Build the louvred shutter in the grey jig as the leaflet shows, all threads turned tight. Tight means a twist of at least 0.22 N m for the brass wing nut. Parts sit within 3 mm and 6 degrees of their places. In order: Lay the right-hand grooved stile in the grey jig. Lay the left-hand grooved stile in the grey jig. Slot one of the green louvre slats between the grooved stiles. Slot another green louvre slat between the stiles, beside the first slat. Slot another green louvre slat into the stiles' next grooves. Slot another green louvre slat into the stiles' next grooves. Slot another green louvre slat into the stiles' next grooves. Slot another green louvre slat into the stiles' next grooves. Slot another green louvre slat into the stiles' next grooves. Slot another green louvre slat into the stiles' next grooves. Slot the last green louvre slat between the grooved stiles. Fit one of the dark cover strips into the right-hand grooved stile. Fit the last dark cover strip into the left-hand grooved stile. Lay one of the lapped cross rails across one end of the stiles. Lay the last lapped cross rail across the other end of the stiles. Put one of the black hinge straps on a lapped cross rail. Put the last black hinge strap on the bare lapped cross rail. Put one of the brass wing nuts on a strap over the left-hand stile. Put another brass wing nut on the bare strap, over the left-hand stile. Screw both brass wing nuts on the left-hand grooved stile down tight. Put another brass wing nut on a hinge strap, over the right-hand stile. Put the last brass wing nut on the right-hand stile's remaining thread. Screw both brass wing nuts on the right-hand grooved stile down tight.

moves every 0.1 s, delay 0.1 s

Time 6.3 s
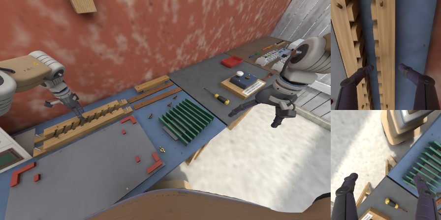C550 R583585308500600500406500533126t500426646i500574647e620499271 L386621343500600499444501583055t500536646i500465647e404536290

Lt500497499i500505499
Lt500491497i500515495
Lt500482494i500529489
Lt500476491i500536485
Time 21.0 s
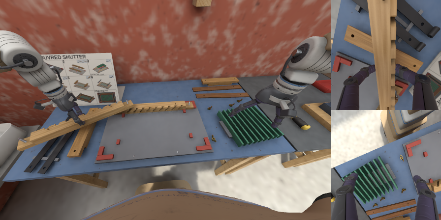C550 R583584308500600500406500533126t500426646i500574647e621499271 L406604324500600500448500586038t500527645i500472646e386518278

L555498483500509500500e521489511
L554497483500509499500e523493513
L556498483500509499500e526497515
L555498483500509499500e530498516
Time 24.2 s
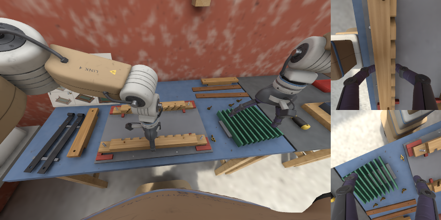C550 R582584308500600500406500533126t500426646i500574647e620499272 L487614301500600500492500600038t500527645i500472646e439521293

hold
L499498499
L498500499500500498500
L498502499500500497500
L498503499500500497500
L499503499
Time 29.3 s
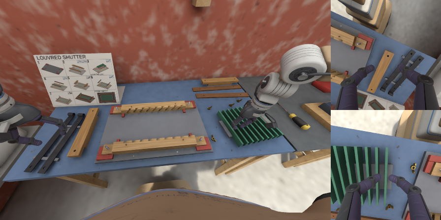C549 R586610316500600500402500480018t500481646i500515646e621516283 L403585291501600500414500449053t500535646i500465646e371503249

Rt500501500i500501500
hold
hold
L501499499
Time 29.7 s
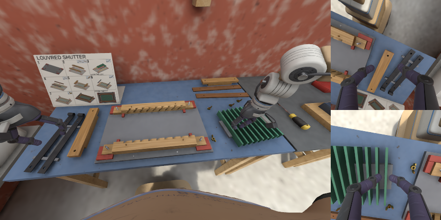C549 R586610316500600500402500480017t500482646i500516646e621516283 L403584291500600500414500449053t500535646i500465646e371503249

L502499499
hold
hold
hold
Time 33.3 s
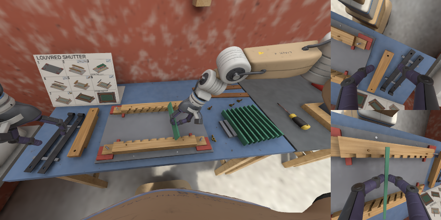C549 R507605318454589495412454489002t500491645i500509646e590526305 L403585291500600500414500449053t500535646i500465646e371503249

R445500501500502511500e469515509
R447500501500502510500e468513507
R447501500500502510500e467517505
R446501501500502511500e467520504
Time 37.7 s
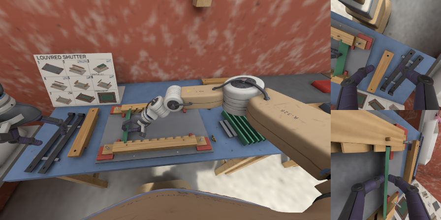C549 R453621318427569496432427494003t500491645i500510646e554553305 L404585291500600500414500449053t500535646i500465646e372503249

Rt500497500i500504500
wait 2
Rt500498500
Rt500497500i500501500
R502497499t500497501
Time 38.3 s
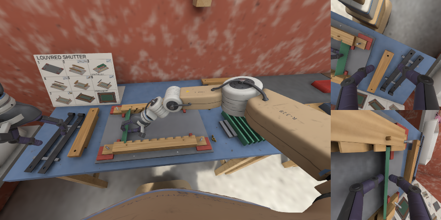C549 R452621318427569496432427494011t500487645i500514646e554553305 L403585291500600500414500449053t500535646i500465646e372503249

R508491499i500501501
R515482500t500498501i500502501e514486506
R519471501500500499500
R522466500500499498500
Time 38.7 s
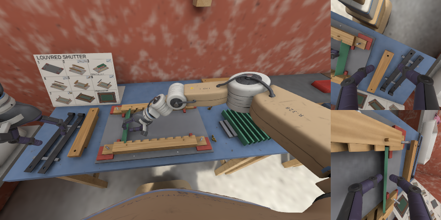C549 R457615319428569497431428494016t500483646i500516647e560548307 L404584291500600500414500449053t500535646i500465646e372503249

R536474499500499494500t500499500i500501500
R553488499500498491500
R564497499501498489500e539478501
R567499499501498489500e540478498
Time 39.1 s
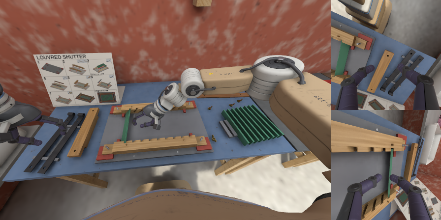C549 R473608319434575496425434493018t500483646i500517647e569540309 L404584291500600500414500449053t500535646i500465646e372503249

R567499499500498488500e538479496
R567499499500497488500e536479493
R567500499500497487500
R568498499501498488500
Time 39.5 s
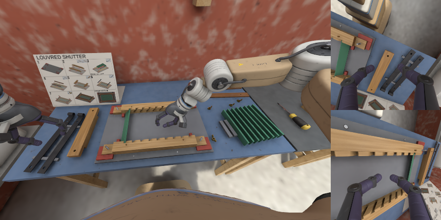C549 R503609318449586495415448489018t500483646i500517647e589530306 L403585291500600500414500449053t500535646i500465646e371503249

R568500499501498488500
R568500499501497488500
R567500499501497487500
R568500498501498487500e526486483
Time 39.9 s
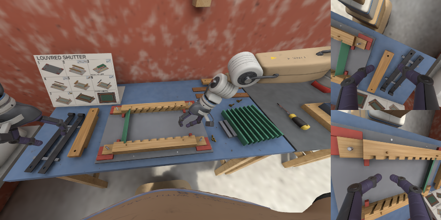C549 R527609318461592496409461486018t500483646i500517647e600526301 L403585291500600500414500449053t500535646i500465646e371503249

R567499498501498488500e524487482
R566499498501498488500e522490482
R568499499501498487500e522494482
R568500499502498487500e521495481
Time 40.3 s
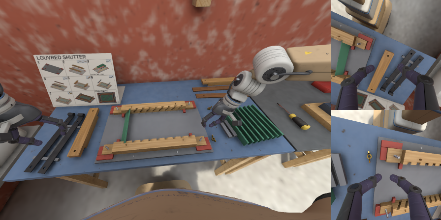C549 R554609318477597497404476483018t500482646i500517647e612521293 L403585291500600500414500449053t500535646i500465646e371503249

R567500499502498488500e520497481
R565500498502498488500e517497482
R557499499501498489500
R546500499501499491500
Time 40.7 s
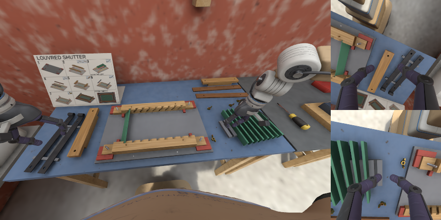C549 R581610317492600499402492480018t500482646i500517647e621520284 L403585291500600500414500449053t500535646i500465646e371503249

R531499499501499493500
R517499499
R507499499
R503499499500500499500
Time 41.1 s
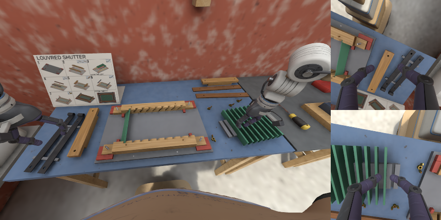C549 R592610317499600500402499479018t500482646i500517647e625520280 L403585291500600500414500449053t500535646i500465646e371503249

hold
hold
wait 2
R498499499
hold
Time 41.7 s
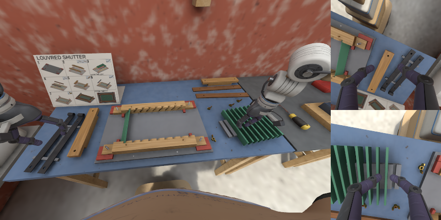C549 R593610318500600500402500479018t500482646i500517647e625520280 L403585291500600500414500449053t500535646i500465646e371503249

hold
hold
R499511499
R499522499
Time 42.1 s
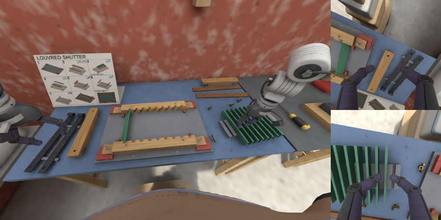C549 R592610318500600500402500479018t500482646i500517647e625521281 L403585291500600500414500449053t500535646i500465646e371503249

R499524499
R500519499t500505500i500494500
R500512499
R500507499t500505500i500494500
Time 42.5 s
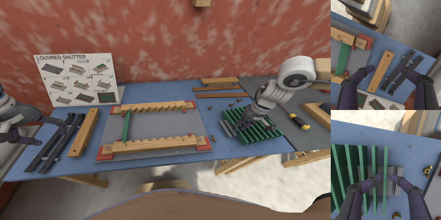C549 R592620318500600499402500479014t500485646i500515647e624525283 L403585291500600500414500449053t500535646i500465646e371503249

Rt500505500i500494500
Rt500505500i500494500
Rt500501499i500498499
Rt500509496i500485493
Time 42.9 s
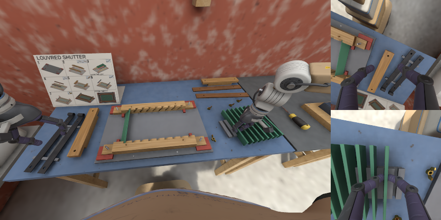C549 R592621318500600500402500479005t500489647i500510648e624526283 L403585291500600500414500449053t500535646i500465646e371503249

Rt500518490i500473484
R500499499t500524486i500466477
R500496499i500467478
R500484499t500523487i500466478
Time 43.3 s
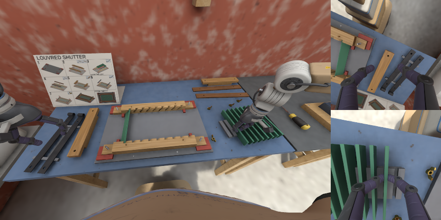C549 R592621318500600500402500479002t500490645i500509646e624525283 L403585291500600500414500449053t500535646i500465646e371503249

R499470499
R496462499
R491462499500500501500
R476474500499501504500
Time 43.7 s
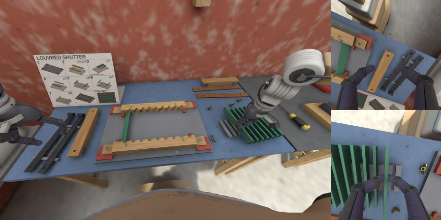C549 R591609318500600500402500479001t500491645i500509646e625520280 L403585291500600500414500449053t500535646i500465646e371503249

R460487500498501507500
R450497500497501509500
R448499500498502510500
R445500499498502511500e483501517
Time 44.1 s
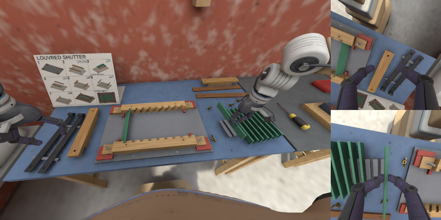C549 R575605318490599498402490481001t500491645i500509646e619519286 L403585291500600500414500449053t500535646i500465646e371503249

R446500499499502511500e481502517
R446500500499502511500e480503517
R445500500499502511500
R446500500499502511500
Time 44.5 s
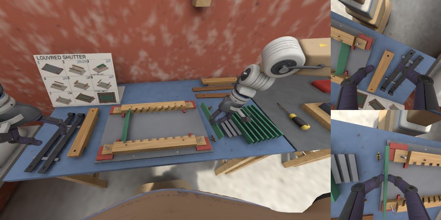C549 R552605319476597496404476484001t500491645i500509646e611520293 L403585291500600500414500449053t500535646i500465646e371503249

R446500500499502511500
R446500500499502511500
R447500500499502511500
R447500500499502511500e475511514
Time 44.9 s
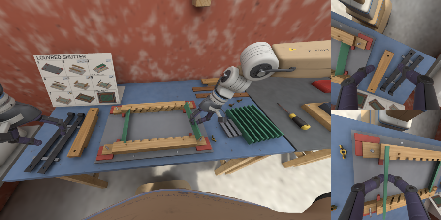C549 R529605319462592495408462487001t500491645i500509646e602524300 L403585291500600500414500449053t500535646i500465646e371503249

R446500501499501511500
R447499501500501511500
R447500500500502511500
R447500500500503511500
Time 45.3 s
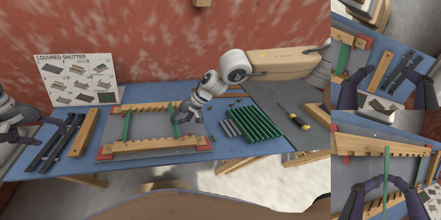C549 R507606319449586494415449489001t500491645i500509646e591530305 L403585291500600500414500449053t500535646i500465646e371503249

R447500500500502511500e470516508
R447500500500502511500
R448501500500502510500
R449502501500502510500
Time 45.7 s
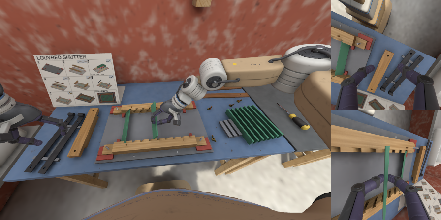C549 R484606320437578495423437492001t500491645i500509646e578537308 L403585291500600500414500449053t500535646i500465646e371503249

R456504501500502509500
R473508500500502506500
R490512500501501503500
R500510500
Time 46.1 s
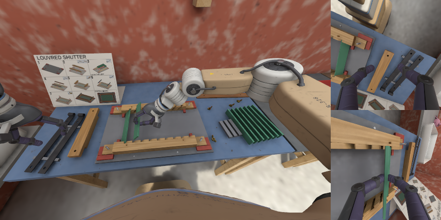C549 R469608320430571495429430495001t500491645i500509646e570543309 L403585291500600500414500449053t500535646i500465646e372503249

R502505499
R502501499
hold
hold
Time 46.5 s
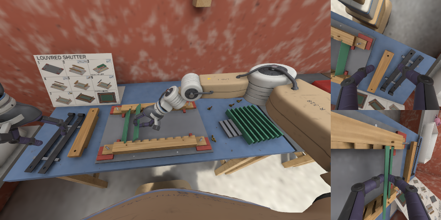C549 R468612320429571496429429494001t500491645i500509646e569545308 L403585291500600500414500449053t500535646i500465646e372503249

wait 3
R502498499
R503498499
hold
hold
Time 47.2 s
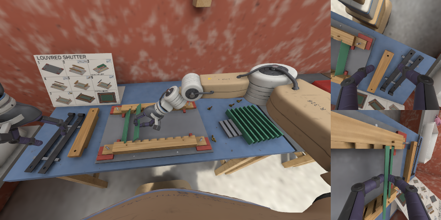C549 R469611320429571496429429494001t500491645i500509646e570545308 L403585291500600500414500449053t500535646i500465646e372503249

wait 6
R501501499500500501500
R501504499500500503500
R502506499500500504500
R502505498500500503500
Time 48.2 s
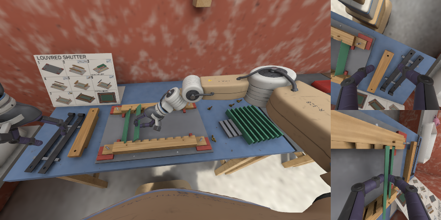C549 R469613320427569496432427494001t500491645i500509646e571548308 L403585291500600500414500449053t500535646i500465646e372503249

R500504498500500502500e498504500
R498504498500500502500e496503500
R498503499
R499501499
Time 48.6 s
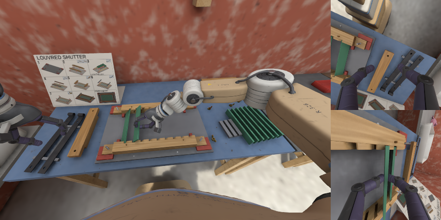C549 R468615320426567496433426494001t500491645i500509646e571549308 L403585291500600500414500449053t500535646i500465646e372503249

hold
hold
hold
R495505498
R489510498
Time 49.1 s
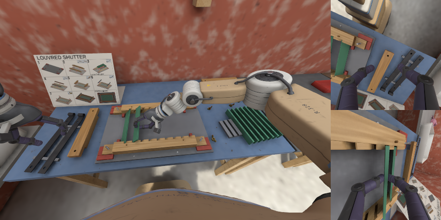C549 R467616320426567496433426494001t500491645i500509646e570550308 L403585291500600500414500449053t500535646i500465646e372503249

R487512497
R490510498t500517492i500473485
R494506498t500506498i500490496
R497503499t500499500i500501500
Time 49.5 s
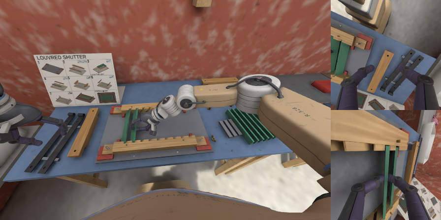C549 R462621319426567496433426494002t500490645i500509646e565553307 L403585291500600500414500449053t500535646i500465646e372503249

Rt500497500i500503500
Rt500496499i500505499
hold
Ri500504500
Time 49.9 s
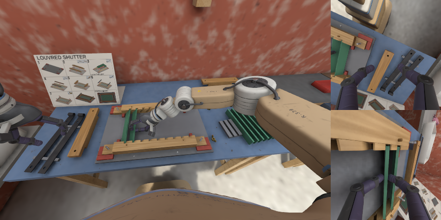C549 R462621319426567496433426494009t500487645i500512646e564554307 L403585291500600500414500449053t500535646i500465646e372503249

Rt500499501
Rt500499501
R502497499t500498501
R508491499
R514482500t500498500i500502500
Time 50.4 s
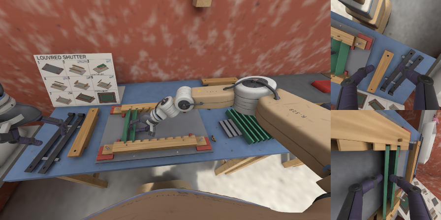C549 R462621319426567496433426494014t500485646i500515646e564554307 L403585291500600500414500449053t500535646i500465646e372503249

R518472501500500499500
R520466501500499498500
R535475500500499494500e523472503
R553487499501498491500e534472500
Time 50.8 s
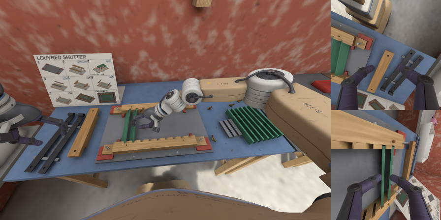C549 R470610320427568496432427494018t500483646i500517646e574544308 L403585291500600500414500449053t500535646i500465646e372503249

R563496499501498489500
R567499499500498488500
R565499499500498488500
R566499499501497487500
